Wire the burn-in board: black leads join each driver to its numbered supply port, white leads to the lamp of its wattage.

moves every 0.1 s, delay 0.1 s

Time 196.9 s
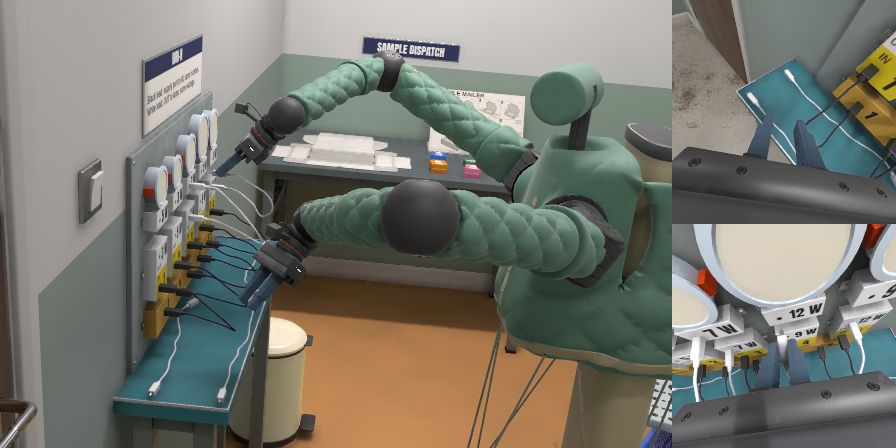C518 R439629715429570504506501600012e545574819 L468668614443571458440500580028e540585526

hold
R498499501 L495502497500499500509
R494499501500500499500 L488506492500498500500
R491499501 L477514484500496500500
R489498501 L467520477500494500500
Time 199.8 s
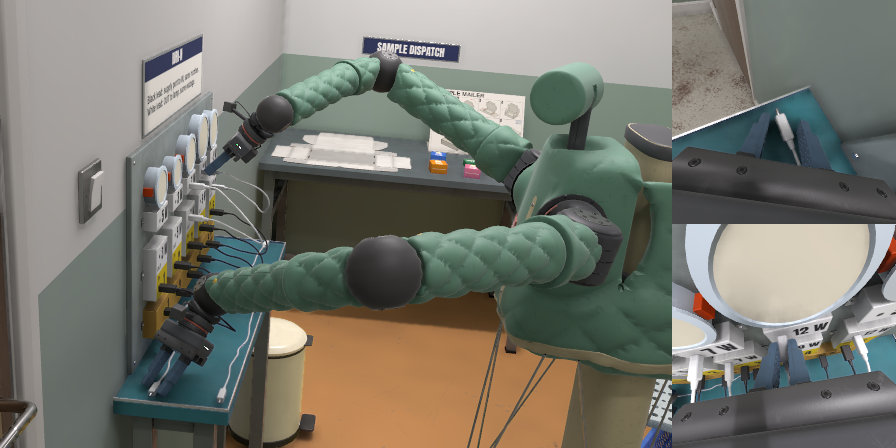C518 R432629716430571504507500600012e542574817 L428703585455571446423500564037e530609530

hold
hold
R502498502 L501499500
R502498502
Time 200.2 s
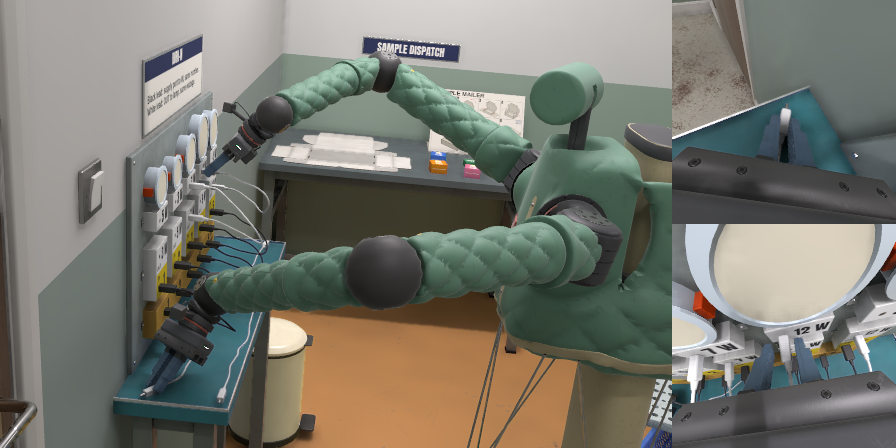C518 R432630715430571504507500600028e542574817 L428703586455571446423500564012e530608530

hold
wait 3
R503497501
R506494500
R511488500
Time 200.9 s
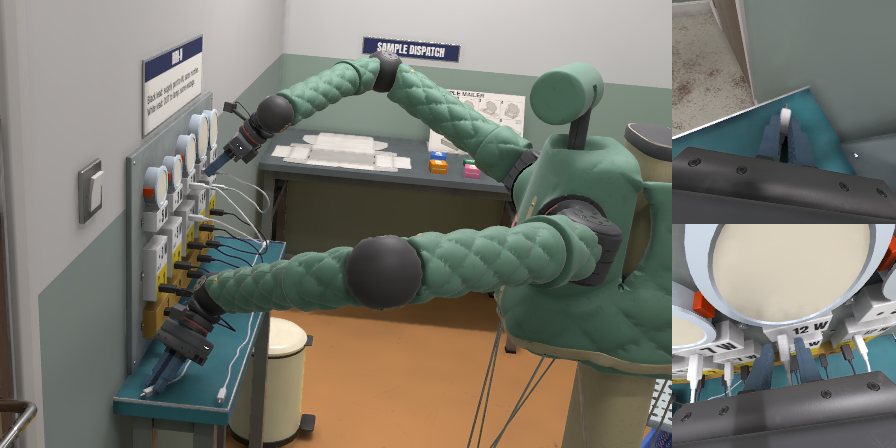C518 R432629716430571504507500600028e542574817 L428703586455571446423500564012e530608530

R516483500
R517482500
R514485500
R509492500
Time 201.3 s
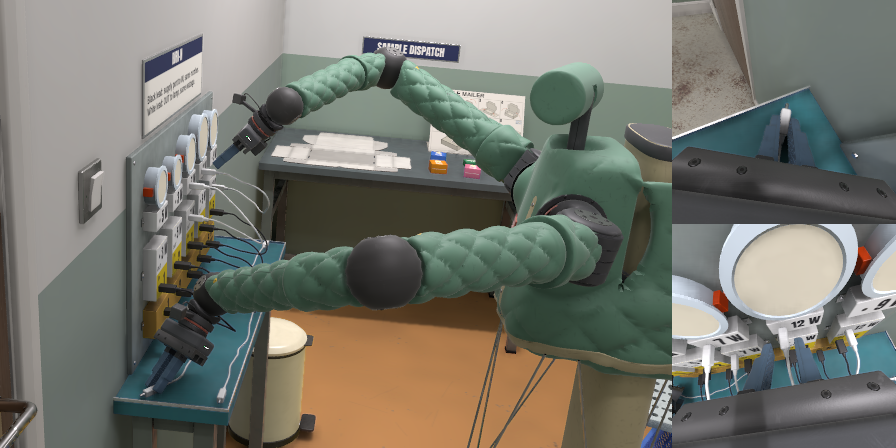C518 R438623715430571504507500600028e545571819 L428703586455571446423500564012e530608530

R504496500
hold
R501498501
hold
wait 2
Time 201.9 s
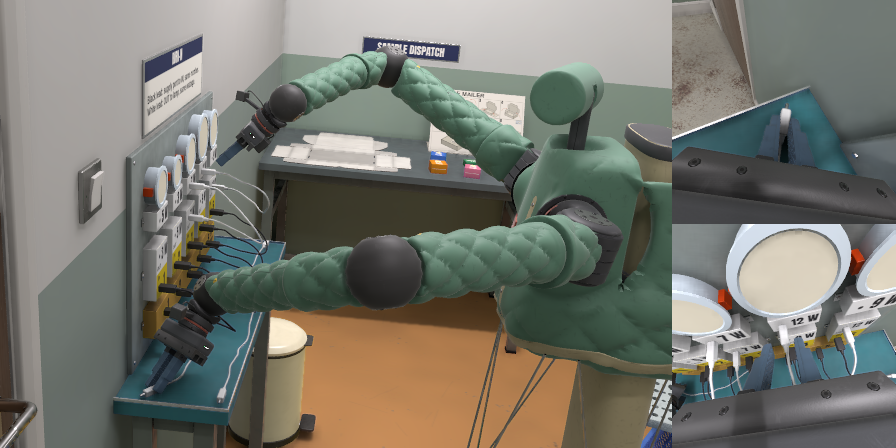C518 R439622715430571504507500600028e546571819 L428703586455571446423500564012e530609530

R501498501
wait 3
R502498501500500500481
hold
hold
R501499501
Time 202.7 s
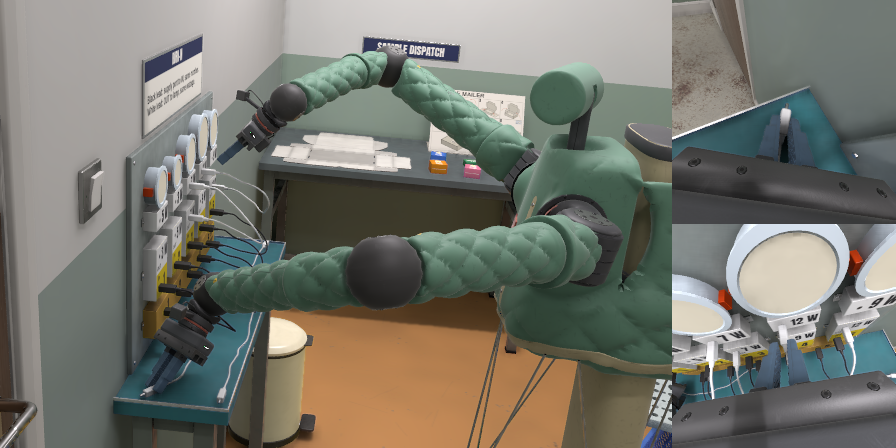C518 R440622715430571504507500600008e546570819 L428703586455571446423500564012e530609530

hold
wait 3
R504499500498501500500
R510498498496504500500
R523498495491509501500
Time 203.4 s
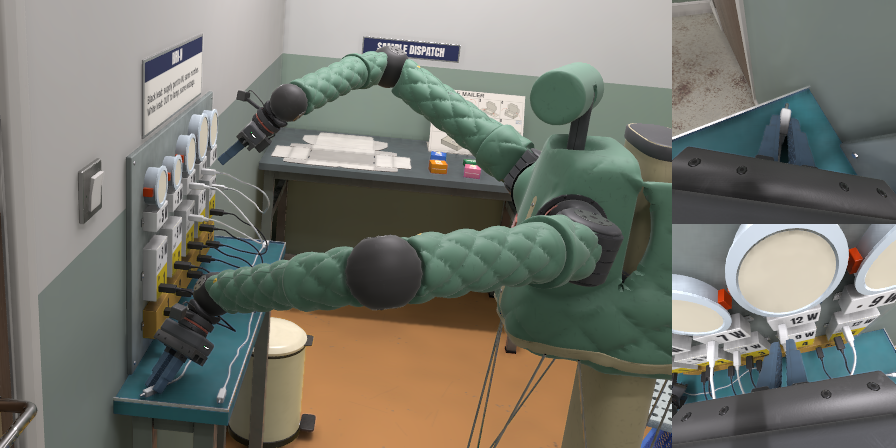C518 R440622715430571504508502600008e546571820 L428703586455571446423500564012e530608530

R537498491485516501500e501503503
R549499487478522501500e501504503
R555501481474526501500e498505501
R554507475472528501500e491509495
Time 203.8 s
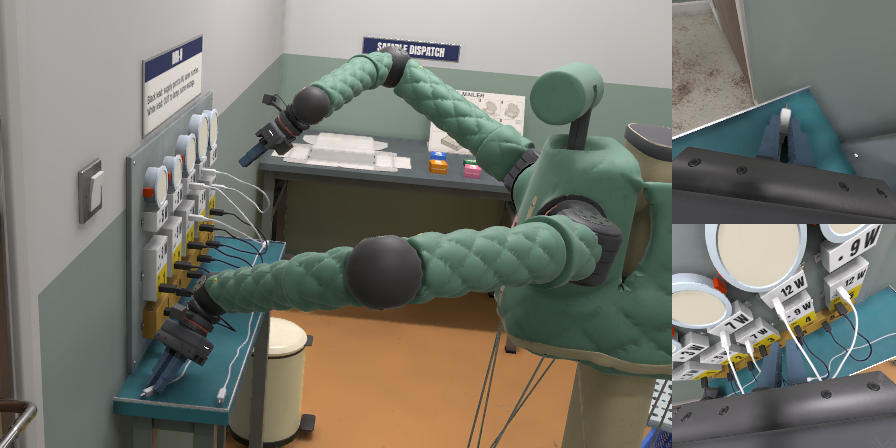C518 R456622710430571504531526592008e548571822 L428703586455571446423500564012e530609530

R551512469471529501500e483511487
R546518464470530501500e475515479 L502497500
R540523460469531501500e469518472 L503494500
R534528457470531501500e464521466 L507487500
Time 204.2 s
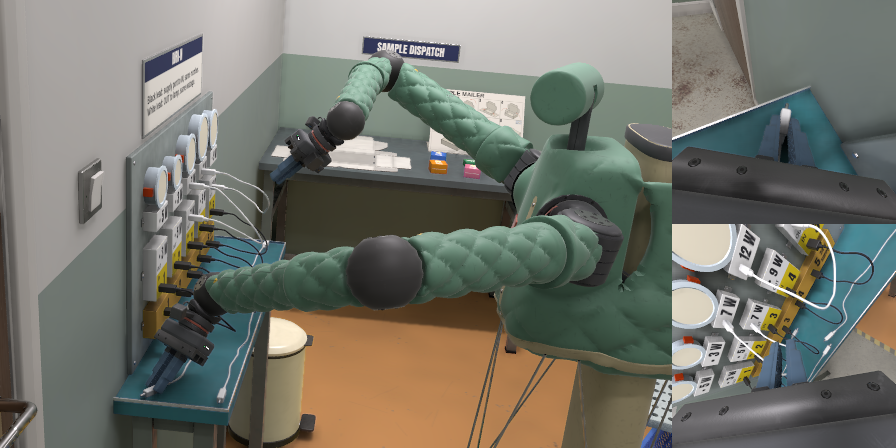C518 R475628697429571504561558554008e544574818 L428702585455571446423500564012e530609530

R529530455470530501500 L512478501499501500500
R524533454470530501500 L518468502499503500500e509487492
R520534454469530502500 L525460504500505500500e516483486
R515535455470530502500 L530453506500507500500e521480483
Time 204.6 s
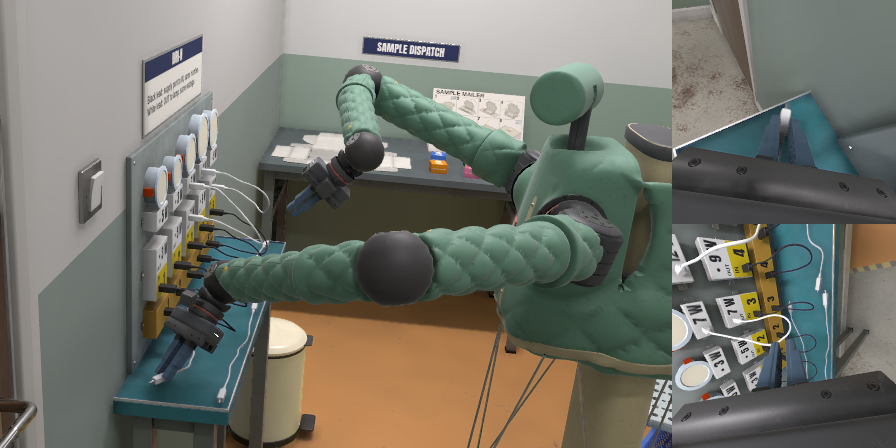C518 R486641678430571504571570497008e529583803 L433693586453571447425500566012e533605527

R512535456470530501500 L535450508500509500500e525482480
R507535458470530501500 L538448509500511500500e529483478
R504535459469531502500 L540446509500512500500e532485476
R502533464469530502500 L539446511500513500500e532486478
